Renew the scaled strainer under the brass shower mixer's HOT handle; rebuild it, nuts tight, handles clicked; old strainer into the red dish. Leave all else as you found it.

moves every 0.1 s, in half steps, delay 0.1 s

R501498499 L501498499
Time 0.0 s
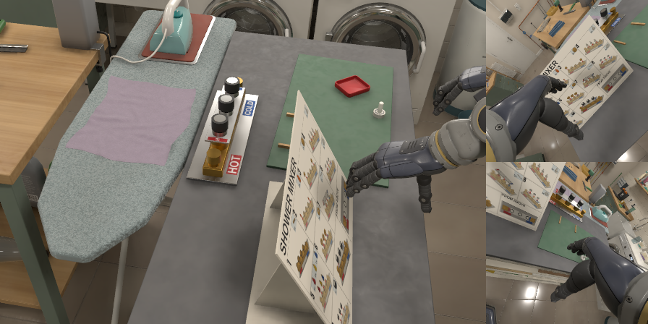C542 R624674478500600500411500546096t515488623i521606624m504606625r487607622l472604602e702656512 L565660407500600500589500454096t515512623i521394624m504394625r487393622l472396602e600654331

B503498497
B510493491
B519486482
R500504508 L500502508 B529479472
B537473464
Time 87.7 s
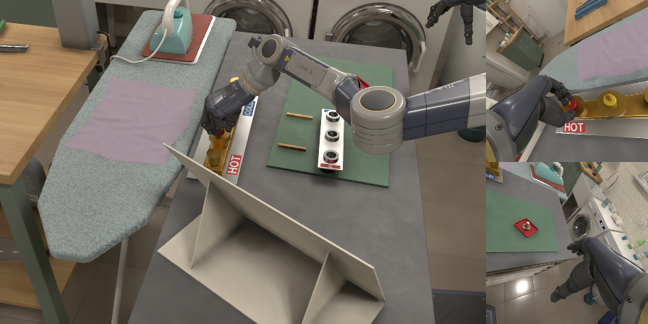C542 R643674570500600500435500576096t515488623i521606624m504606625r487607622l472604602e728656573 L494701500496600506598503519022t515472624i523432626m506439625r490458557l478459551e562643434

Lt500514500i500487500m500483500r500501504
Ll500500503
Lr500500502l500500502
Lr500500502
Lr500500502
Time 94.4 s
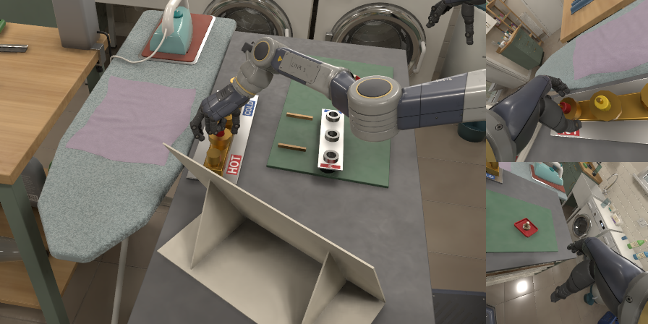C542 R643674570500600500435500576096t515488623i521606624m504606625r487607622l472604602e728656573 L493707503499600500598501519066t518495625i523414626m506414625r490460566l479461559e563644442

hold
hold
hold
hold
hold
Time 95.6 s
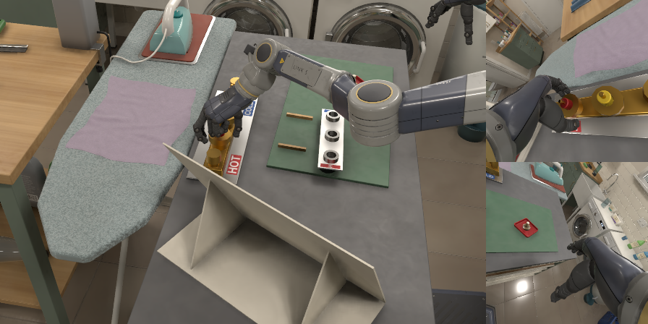C542 R643674570500600500435500576096t515488623i521606624m504606625r487607622l472604602e728656573 L494707502500600500598500519059t515490625i523417626m506417626r490460566l479461559e563644440

Lt500496500i500504500m500506500
Lt500496500i500505500m500506500
Lt500496500i500505500m500501500
Lt499501500i500500499
Lt500494499i500503499m500504498r500500499
Lt500487498i500506499m500508498r500500497l500500498
Lt501483497i499509499m500510497
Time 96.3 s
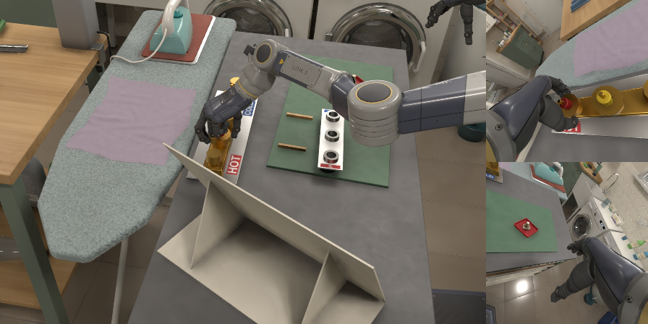C542 R643674570500600500435500576096t515488623i521606624m504606625r487607622l472604602e728656573 L494707502500600500598500519050t515486625i523421625m506422625r490460566l479461559e563644440

Lm500510498r500500497l501500497
L503498500500502500500t501483498i499510499m500511498r500500497
L503498500500518500500r500500497l501500498e499496487
L504498499500534500500r500500497l500500498
L504498499500540500500
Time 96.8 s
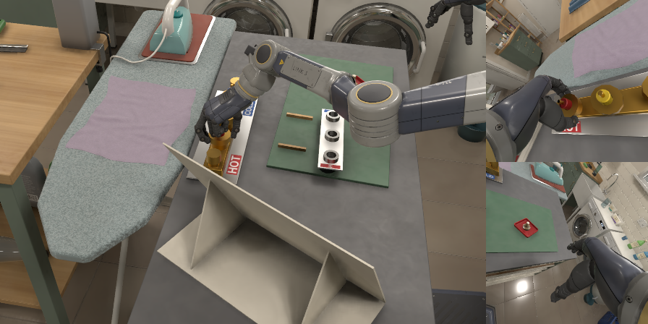C542 R643674570500600500435500576096t515488623i521606624m504606625r487607622l472604602e728656573 L494707502500600500599500514047t516485625i524423625m506423625r490460561l479460555e562644438

L504498499500536500500t500483497i499509499r500499497l500500498
L504498499500528500500
L503498500501522501500l500499498
hold
Lr500499499
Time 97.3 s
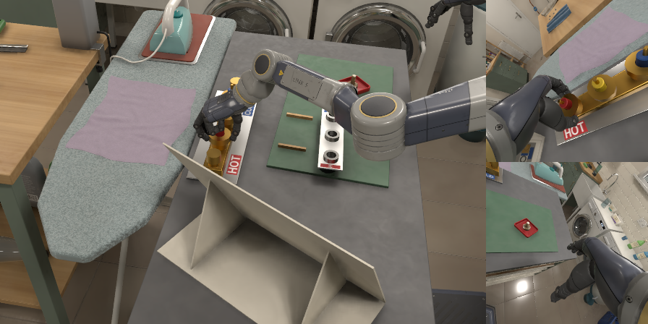C542 R643674570500600500435500576096t515488623i521606624m504606625r487607622l472604602e728656573 L494707502500600500599500484047t516484625i524423625m506423626r490459558l479460553e563645431

hold
Lr499499499l500499499
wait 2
L504498499500520500500t499483497r500498499
L504498499500536500500e502498482
L504498499500540500500
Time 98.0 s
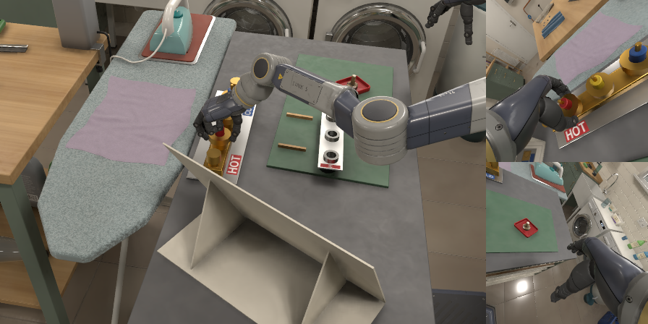C542 R643674570500600500435500576096t515488623i521606624m504606625r487607622l472604602e728656573 L494707502500600500596500474047t516484624i524422625m506423626r490457556l478458551e563645429

L504498499500536500500
L504498499500528500500
L504498499500520500500
L504498499500512500500
hold
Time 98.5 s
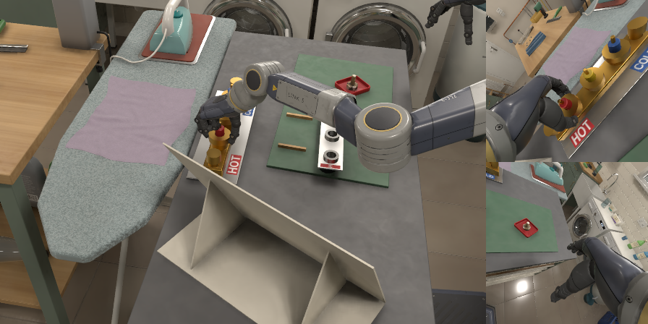C542 R643674570500600500435500576096t515488623i521606624m504606625r487607622l472604602e728656573 L494707502500600500586500449047t516484624i524422625m506423626r490457556l478458551e564646425

hold
L504498499500518500500
L504498499500536500500
L504498499500540500500
L504498499500536500500
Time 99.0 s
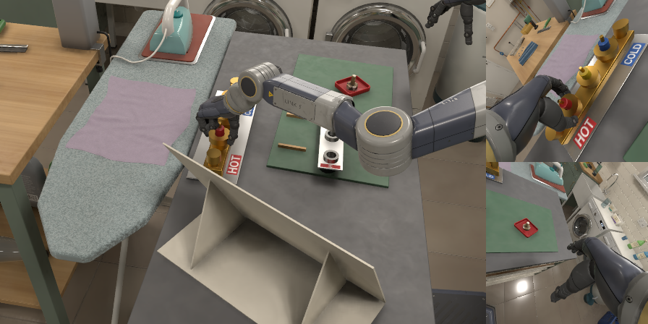C542 R643674570500600500435500576096t515488623i521606624m504606625r487607622l472604602e728656573 L494708502500600500576500435047t516484624i523422625m506423626r490457556l478458551e564647425

L506498500500530500500
L506498500500522500500
L506498500500512500500
hold
hold
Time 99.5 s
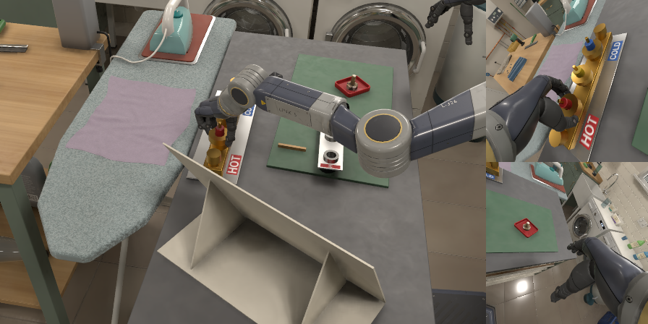C542 R643674570500600500435500576096t515488623i521606624m504606625r487607622l472604602e728656573 L494708502499600500562500421047t516484625i523422625m506423626r490457556l478458551e565650426

Lt499487498i500507499m500508498
Lt500496500i500502500m500503500
L504498499t500501500i500499500m500499500
Lt500502500i500498500m500498500
Lt500503500i500497500m500497500
Lt500504500i500496500m500496500
Lt499505500i500495500m500494500r500502504l500501504
L501496499500496500500l500501503
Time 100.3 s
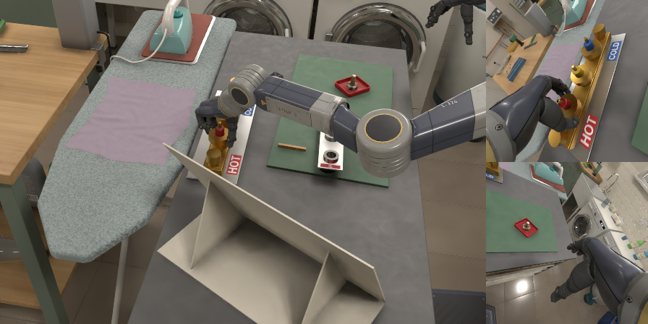C542 R643674570500600500435500576096t515488623i521606624m504606625r487607622l472604602e728656573 L494708502500600500561500421055t517488625i524418626m506419626r490457556l478458551e565650426

L501496499500478500500r500502506l501502506e496486496
L503498500500458500500l500501503
L504498499500442500500r500500504l500500503e500502503
L504498501500432500500r500500502l500500502e507528518
L504498501500424500500r500500502l501501502e505530537
